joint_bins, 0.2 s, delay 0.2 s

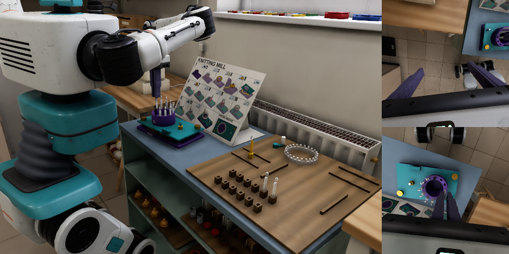R joints 102 2 -101 79 -76 82 -99, 451 49 874, -1 -1 -100, 11 99 -1, 7. L joints -22 128 32 108 125 -83 34, 399 324 1006, 0 0 -100, 0 -100 0, 128. Torso joints 285. Base. Camera -358 -750 1236, 73 55 -41, 61 -79 1

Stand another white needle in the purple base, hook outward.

128 127 128 127 128 129 126 1 128 128 128 128 128 128 128 255 128 128 128 128
